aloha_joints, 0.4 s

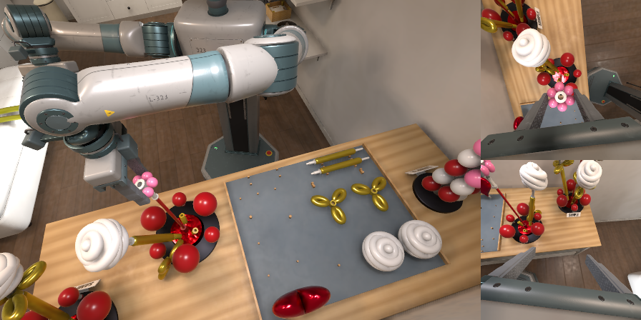R joints 123 78 -86 133 -81 91 -134, 474 -378 396, 49 9 -87, 17 -98 0, 128. L joints 117 -1 -95 56 116 -100 -7, 656 -67 425, 0 -1 -100, -91 -41 0, 65. Torso joints 682. Base. Camera 832 218 882, -51 -13 -85, -16 99 -6
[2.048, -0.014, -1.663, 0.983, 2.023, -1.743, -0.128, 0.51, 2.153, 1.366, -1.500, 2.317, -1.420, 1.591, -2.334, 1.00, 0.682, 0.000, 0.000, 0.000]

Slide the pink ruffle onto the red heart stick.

[2.034, -0.009, -1.663, 0.994, 2.021, -1.736, -0.122, 0.46, 2.153, 1.366, -1.500, 2.317, -1.420, 1.591, -2.335, 1.00, 0.682, 0.000, 0.000, 0.000]
